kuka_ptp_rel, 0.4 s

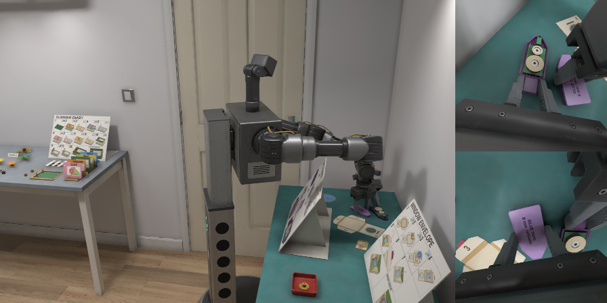R joints 89 10 -115 82 -64 3 59, 547 -109 16, 0 0 -100, 97 23 0, 50. L joints 70 -2 -84 36 -53 22 33, 628 -80 17, -3 -71 -71, -100 4 0, 27. Torso joints 735. Base. Camera -317 -1623 942, 14 93 -35, 99 -16 -3

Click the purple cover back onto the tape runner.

R: PTP_REL {A1 0.97, A2 0.31, A3 0.56, A4 0.94, A5 -0.79, A6 0.45, A7 0.49}
R: GRIP(39.5)
L: PTP_REL {A1 -0.02, A2 0.04, A3 0.04, A4 0.09, A5 0.00, A6 -0.07, A7 0.01}
L: GRIP(0.1)
